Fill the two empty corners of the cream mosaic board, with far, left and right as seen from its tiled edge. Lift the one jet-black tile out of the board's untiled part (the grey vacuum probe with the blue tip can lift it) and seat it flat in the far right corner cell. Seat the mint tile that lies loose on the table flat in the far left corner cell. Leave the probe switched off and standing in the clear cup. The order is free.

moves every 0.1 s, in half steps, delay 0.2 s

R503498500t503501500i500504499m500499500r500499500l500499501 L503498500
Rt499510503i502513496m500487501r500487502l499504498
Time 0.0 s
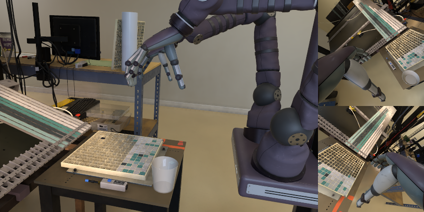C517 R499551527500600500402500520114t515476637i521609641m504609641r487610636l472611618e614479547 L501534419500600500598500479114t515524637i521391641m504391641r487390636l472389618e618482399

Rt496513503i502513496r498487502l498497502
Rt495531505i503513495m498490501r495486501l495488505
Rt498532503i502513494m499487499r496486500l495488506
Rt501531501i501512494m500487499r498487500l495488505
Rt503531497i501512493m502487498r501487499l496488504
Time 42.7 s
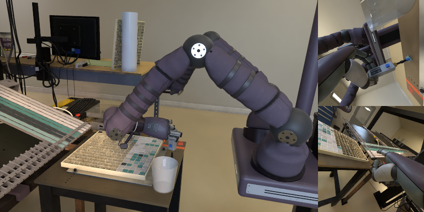C517 R481611582468591475428459444000t527584595i527659610m505531567r492530561l478530556e562511560 L518597483556533576419502558023t515478639i524440641m506440641r491464558l477465552e531514443

L503478497
Rt500500499 L501480499
hold
hold
Rt500500499
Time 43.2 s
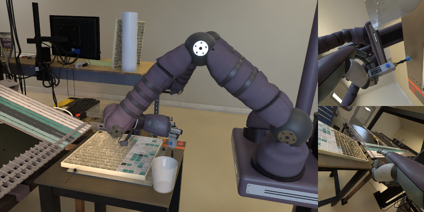C517 R481611582468591475428459444000t527584594i527659610m505531567r492530561l478530556e562511560 L518594483556534576419502558023t515478640i524440641m507440641r491464558l477465552e533512443

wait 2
Rt500500499 L497490497501496501500
L489482494503490500500
L478466490504478499500
Rt500499499 L468454485503468497500
L457446482504458496500
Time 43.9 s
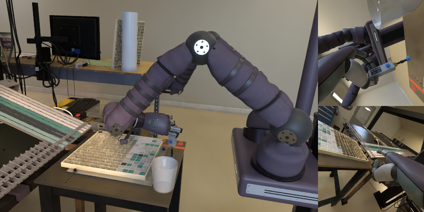C517 R481611582468591475428459444000t527584592i527659610m505531567r492530561l478530556e562511560 L517592483554533578417502556023t515478640i524440641m507440641r491464558l477465552e533510441

L450448480506452498500
Rt500501502 L442460479507450496500e506484441
Rt500501503 L436474479507448496500e502492439
L433488476507448496500e497500433
L432494477507446496500e498504440
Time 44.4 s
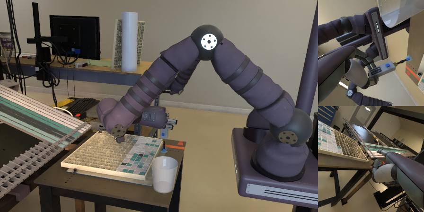C517 R481611582468591475428459444000t527583592i527659610m505531567r492530561l478530556e562511560 L507584481530530590405502531023t516478640i524440641m507440641r491464558l477465552e535506432

L430500479507446496500e499504450
R500498497 L430500479507446496500
R495498488500498500500 L430502479506448498500
R487500477 L430502482506448498500
R475502453501494499500 L430502482506448498500
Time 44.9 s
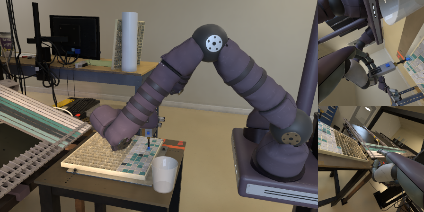C517 R481611582468591475428459444000t527584594i527659610m505531567r492530561l478530556e562511560 L491583477498525597400505497023t516478640i524440641m507440641r491464558l477465552e535506423

R463504431501492499500 L430502482507446496500
R452506412501488499500 L430502482507446496500
R444508397501486499500t500500499 L432504483507446496500
R440510393501486499500e466514453 L431504486506446498500
R439508389503486500500e465516448 L431504486506446498500
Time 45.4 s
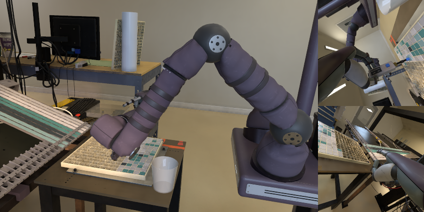C517 R475612571470592474430460440000t527584594i527659610m505531567r492530561l478530556e559512555 L476583474466522592407508464023t516478640i524440641m507440641r491464558l477465552e536506419

R439508389503486500500 L430502484506446498500
R440508387503486500500t500500499 L429502486506446498500
R439508389501486499500 L430500487506446498500
R439508389501486499500 L430502490506448498500e502496514
R439510389501486499500t500500499 L430500490506448498500e500496518
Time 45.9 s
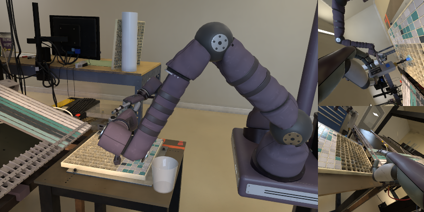C517 R463614550473592473436462434000t527584593i527659610m505531567r492530561l478530556e553515546 L460584471437519575425512434023t516478640i524440641m507440641r491464558l477465552e537505418

R440510390503486500500 L428502491506448498500
R443514393503488500500 L428500491507446496500
R444516397503488500500t500500499 L428502491507446496500
R446520403501488499500 L428502491507446496500
R448522407501488499500t499500502 L427502493506446498500
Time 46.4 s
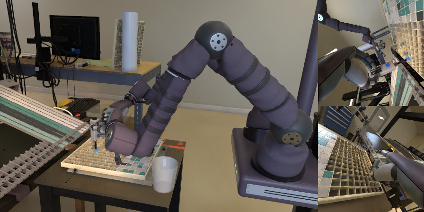C517 R452616529477593472442463427000t527584591i527659610m505531567r492530561l478530556e546521537 L445585467416518550452517414023t516478640i524440641m507440641r491464558l477465552e537504422

R450524408501488499500t499501503 L428504494506446498500
R452524409501490499500 L434508497506448498500
R454524415503490500500t500500502 L443518499506450498500
R458522422501490501500 L454524503504454496500
R467516438 L469524504503462497500
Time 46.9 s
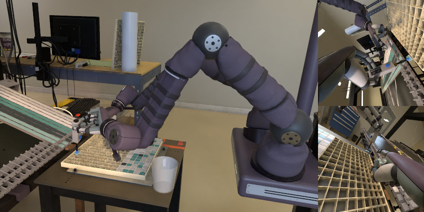C517 R442621512481594471447465423000t526584594i527659610m505531567r492530561l478530556e540532530 L430586464404519519485521404023t516478640i524440641m507440641r491464558l477465552e536506428

R477512453500494500500 L481520503501472499500
R488506471 L490512504500482500500
R494502484t500500499
hold
L501498501500498500500
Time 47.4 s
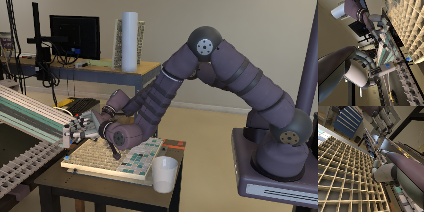C517 R436624501482594471451466420000t526584595i527659610m505531567r492530561l478530556e537540527 L424591463402521499506523403023t516478640i524440641m507440641r491464558l477465552e534508434

Rt500500499
hold
Rt500500499
Rt500500499
Rt500500499
Rt500500499
Rt500500499
R504498502t500500499 L501498501
hold
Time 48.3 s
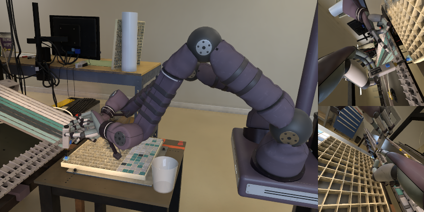C517 R435624501482594471451466420000t526583592i527659610m505531567r492530561l478530556e537540526 L424591463402521498507523403023t516478640i524440641m507440641r491464558l477465552e534508434

Rt500501502
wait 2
Rt500500501 L501502501500498500500
Rt500500501 L500506503499498499500
L498508504
L500506503499498499500
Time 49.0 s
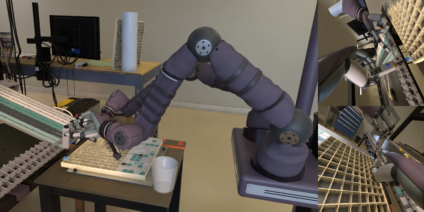C517 R436624501482594471451466420000t527584594i527659610m505531567r492530561l478530556e537540527 L424591463402521497508523403023t516478640i524440641m507440641r491464558l477465552e534508435

hold
L501500501
hold
Rt500500499
hold
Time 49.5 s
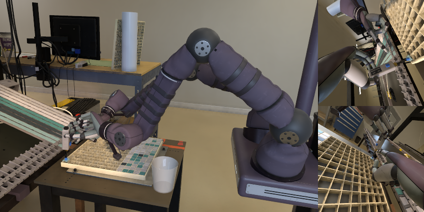C517 R436624501482594471451466420000t527584595i527659610m505531567r492530561l478530556e537540527 L424592464402522496509523403023t515478640i524440641m507440641r491464558l477465552e534509435

hold
Rt500500499
hold
L500496500499500496500
Rt500500499 L499492501498498494500
L500492500496498493500
L503494497
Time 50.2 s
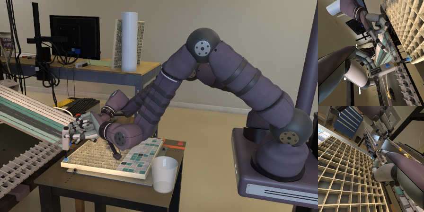C517 R436624501482594471451466420000t527584593i527659610m505531567r492530561l478530556e537540527 L423592464403523496509522403023t516478640i524440641m507440641r491464558l477465552e534508435

Rt500500499 L506496495
L506498495
Rt500499499 L503496500496500496500
L497494505492500494500
L492492515486500491500
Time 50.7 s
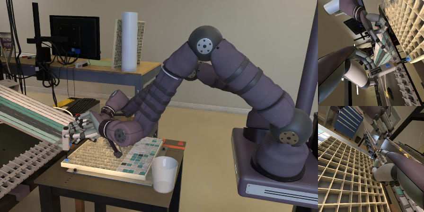C517 R436624501482594471451466420000t527584592i527659610m505531567r492530561l478530556e537540527 L424592463403526495511520403023t516478640i524440641m507440641r491464558l477465552e535507435

Rt500501502 L489494521482500489500
L487494522481500487500
Rt500501502 L489494523481500487500
Rt500500501 L489496521482500489500
Rt500500501 L490496519484500490500
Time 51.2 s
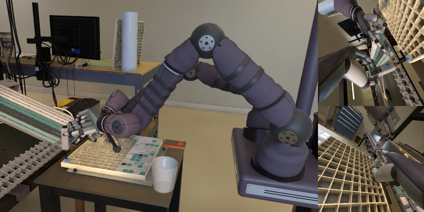C517 R436624501482594471451466420000t527584593i527659610m505531567r492530561l478530556e537540527 L421592466405531492511509401023t516478640i524440641m507440641r491464558l477465552e537505438

L492498518486500491500
L493498517491500492500
L495498512493500495500
hold
Rt500500499 L498500504
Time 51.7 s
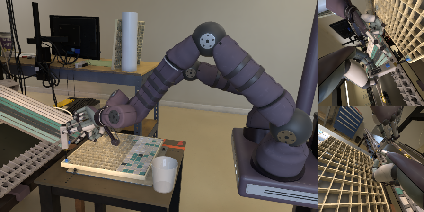C517 R436624501482594471451466420000t527584594i527659610m505531567r492530561l478530556e537540527 L419592469407536489512500401023t515478640i524440641m507440641r491464558l477465552e538504441

hold
hold
Rt500500499 L503498500
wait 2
R497500487t500500499
R492500473500502500500
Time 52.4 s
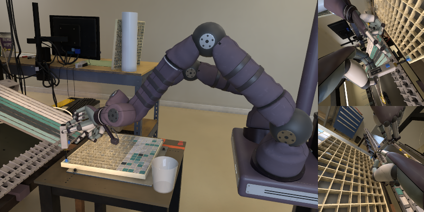C517 R436624501482594471451466420000t527584593i527659610m505531567r492530561l478530556e537540527 L419592470407536489512499401023t515478639i524440641m507440641r491464558l477465552e538505442

R488502460
R487502455t500500499
R488500460
R489500467499502501500
R491494478t500500499
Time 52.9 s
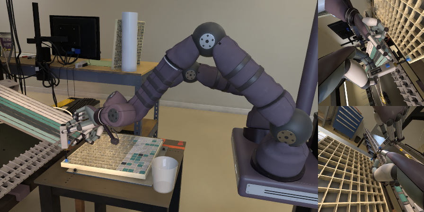C517 R433625495482594471450466420000t527583592i527659610m505531567r492530561l478530556e537542524 L419592470407536489512499401023t515478639i524440641m507440641r491464558l477465552e538505441

R494490487
R498486494t500500502i499500499
R500486497t500500503i498501498
R501484499i497502497
R503484500i496504495
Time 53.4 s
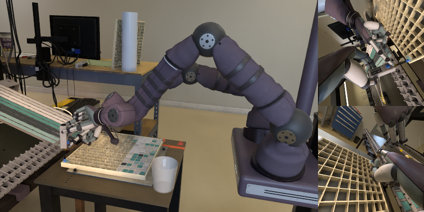C517 R432624492482594471450465421000t527584593i528658611m505531567r492530561l478530556e536543522 L419592470407536489512499401023t515478639i524440641m507440641r491464558l477465552e538505441

Rt500501501
R503492503i497502498
R509498510500500500500i499499501
R520502522i500497504
R523510541i501497504
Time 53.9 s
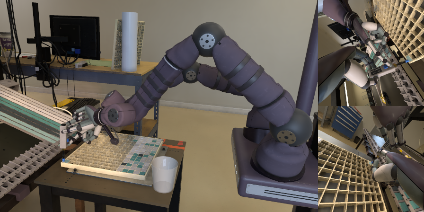C517 R432623492482594471450466421000t527584594i525659610m505531567r492530561l478530556e537541522 L419592470407536489512499401023t515478639i524440641m506440641r491464558l477465552e538505441

R519514552i502500501
R513512548i502502497
R508508533
Rt500500499i500502498
hold
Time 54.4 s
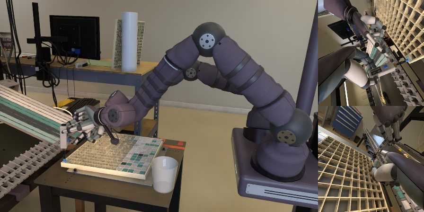C517 R435625500482594471450466421000t527584594i527658611m505531567r492530561l478530556e537540526 L419592470407536489512499401023t516478640i524440641m506440641r491464558l477465552e538505441

hold
hold
hold
Rt500499499
R504498502
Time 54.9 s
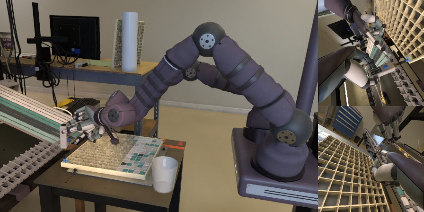C517 R435625501482594471450466421000t527584593i527659610m505531567r492530561l478530556e537540526 L419592470407536489512499401023t516478640i524440641m506440641r491464558l477465552e538505441

R506494510
R510488523t500500499
R514480546501500499500 L501492501
R521472567 L503486500
R527464588504500499500t500500499e512470529 L511474498500504500500
R532458600 L523462493499508499500
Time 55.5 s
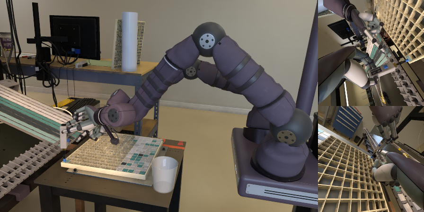C517 R437623506482594471450466420000t527583592i527659610m505531567r492530561l478530556e538537529 L419592470407536489512499401023t516478640i524440641m507440641r491464558l477465552e538504441

R533454607504500499500 L548454485499516496500
R534452611504500496500 L574452478498524494500
R533452615504500496500t500500502 L600452471498532494500e561442409
R531450620504500496500t499500503 L618452465496540493500e572442397
R531450622504500496500 L629454461498544491500
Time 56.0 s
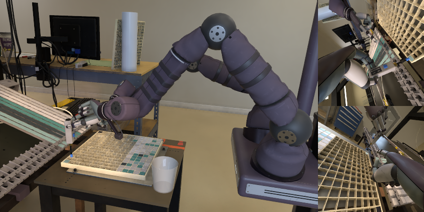C517 R442616524483595474449468420000t527584591i527659610m505531567r492530561l478530556e541531534 L426585468408538496503498400023t516478640i524440641m507440641r491464558l477465552e543499435

R530448625504500496500 L633454457496546490500
R529448626504500496500t500501501 L636456457496546490500
R528448625504500496500 L637456459495546488500
R528452619504500496500 L637458459495548488500
R526456611506500498500 L637458459495548488500
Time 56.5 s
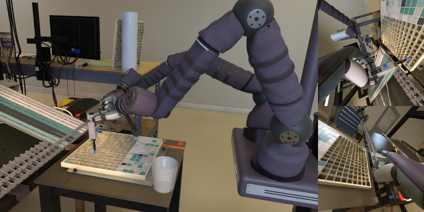C517 R448605550485596477449472419000t526584595i527659610m505531567r492530561l478530556e545529546 L453576461413543523473496404023t516478640i524440641m507440641r491464558l477465552e562487411

R520464589 L637462459495548488500
R516472566503500497500t500500499 L636466457495546488500
R510482539 L630476460495546488500
R506490519501500499500 L626484461495544488500
L621496462496544490500t501484496i499508497m499508496
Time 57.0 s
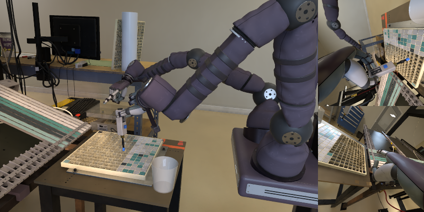C517 R452599566487597479448475418000t526584594i527659610m505531567r492530561l478530556e546532555 L478569455426549546445495416023t516478640i524440641m507440641r491464558l477465552e578483400

Rt500500499 L617504463496542490500
R503498500 L611508466496540490500
L601508469496536490500
Rt500500499 L581506477496528493500t501482496i498508497
L559504482498522494500
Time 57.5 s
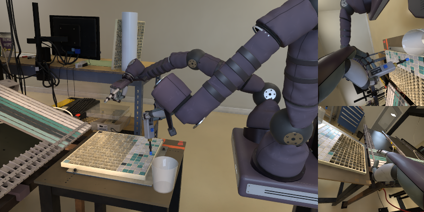C517 R452599567487597480448476418000t526584593i527659610m505531567r492530561l478530556e547532555 L501569449443554562425497434023t516478639i525440641m506441641r491464558l477465552e587483395

Rt500499499 L536502489
L520502493
Rt500499499
Rt500500499
hold
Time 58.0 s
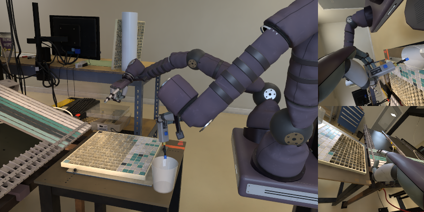C517 R452599567487597480448476418000t526583592i527659610m505531567r492530561l478530556e547532555 L509570447450556566419498441023t516478640i524440641m506440641r491464558l477465552e589483395

Rt500501502
Rt500501503
hold
L501500501
L500514503496500498500
L497532505492500497500
L495556510488500492500
L492576512482500489500
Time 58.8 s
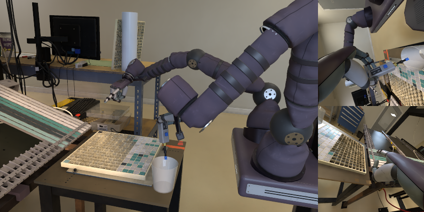C517 R452599567487597480448476418000t527584594i527659610m505531567r492530561l478530556e547532555 L509572447451558565419498441023t516478640i524440641m506440641r491464558l477465552e587483395

L492588512478500487500
L492592512477500486500
L494588511478500487500
L494580511478500487500
Rt500500499 L497564508482498489500
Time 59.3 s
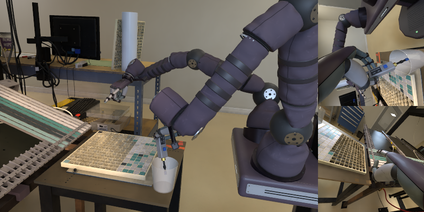C517 R452599567487597480448476418000t527584594i527659610m505531567r492530561l478530556e547532555 L507589449456569557419497442023t516478640i524440641m506440641r491464558l477465552e575485398

L498546507486498491500
L500530506490500495500
L501518504493500495500
Rt500500499 L500510503
hold
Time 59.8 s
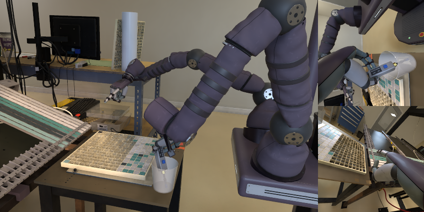C517 R452599567487597480448476418000t527584593i527659610m505531567r492530561l478530556e547532555 L506599450460577550419496442023t516478640i524440641m506440641r491464558l477465552e568487401

hold
Rt500499499
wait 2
Rt500500499 Lt500491498i499505498m500504498
Lt499500500i500501500m500501500
Rt500501502 Lt500502500i500498500m500498500
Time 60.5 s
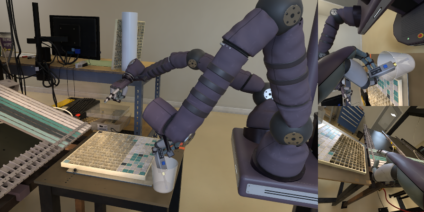C517 R452599568487597480448476418000t527583592i527659610m505531567r492530561l478530556e547532555 L506600450461577550419496442023t516478640i524440641m506440641r491464558l477465552e567487402

Lt500504500i500496500m500496500
Lt500509500i500488500m500488500r500502503l500501503
Rt500500501 Lt500512500i500486500m500486500r500503507l501503506
Rt500500501 Lt500508500i500490500m500490500r500504508l501503507
Lr500501507l501502507
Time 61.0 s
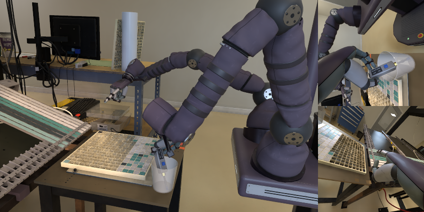C517 R452599568487597480448476418000t527584594i527659610m505531567r492530561l478530556e547532555 L506600450461577550419496442039t515486640i524431641m506432641r491465560l477465553e567487402

Lr500501505
Ll500500503
L504496499
L504488496r500500501
Rt500500499 L509476492
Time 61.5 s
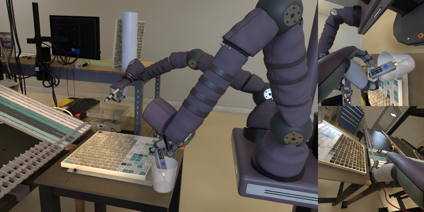C517 R452599568487597480448476418000t527584595i527659610m505531567r492530561l478530556e547532555 L506600450461577550419496442052t515491640i524425641m506425641r491468569l478468562e568487402

L512462487
L517448483
Rt500500499 L518438478
L520426477
L518418478
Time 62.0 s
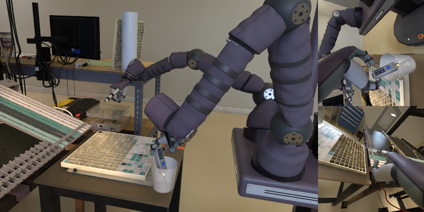C517 R452599567487597480448476418000t527584594i527659610m505531567r492530561l478530556e547532555 L508594448461577550419496441052t515492640i524425641m506425641r491468570l478468562e574485399

Rt500500499 L518406481
L515394484
L512388489
Rt500500499 L509388492
L507402493
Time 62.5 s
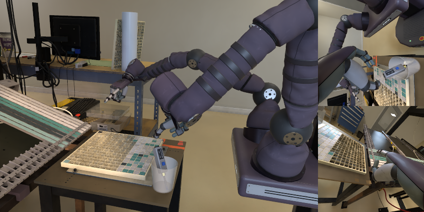C517 R452599567487597480448476418000t527584592i527659610m505531567r492530561l478530556e547532555 L511577444460577549419496441052t515492640i524425641m506425641r491468570l478468562e588483395

L506422495
Rt500499499 L504446496
hold
Rt500500502
hold
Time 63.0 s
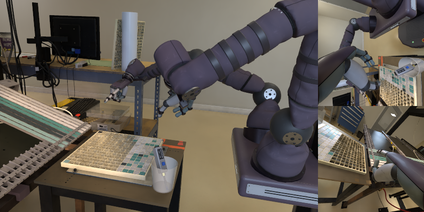C517 R452599567487597480448476418000t527583591i527659610m505531567r492530561l478530556e547532555 L512561443461577549419496442052t515492640i524425641m506425641r491468570l478468562e596482393

hold
Rt500501501
hold
hold
hold
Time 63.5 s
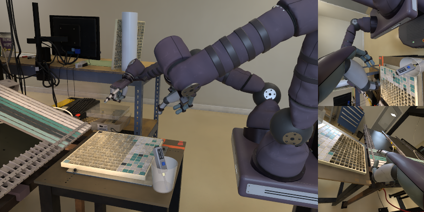C517 R452599567487597480448476418000t527584593i527659610m505531567r492530561l478530556e547532555 L512560443461577550419496442052t515492640i524425641m506425641r491468570l478468562e596482393

hold
hold
hold
hold
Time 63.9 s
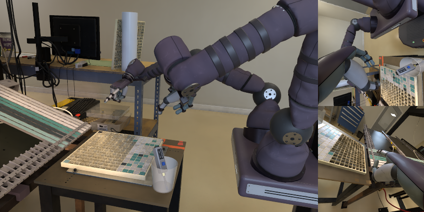C517 R452599567487597480448476418000t527584594i527659610m505531567r492530561l478530556e547532555 L512560443461577550419496442052t515492640i524425641m506425641r491468570l478468562e596482393

hold
hold
hold
Rt500500499
hold
hold
hold
Rt500499499
hold
hold
Rt500500499
hold
hold
hold
Rt500500502
Rt500501503
done
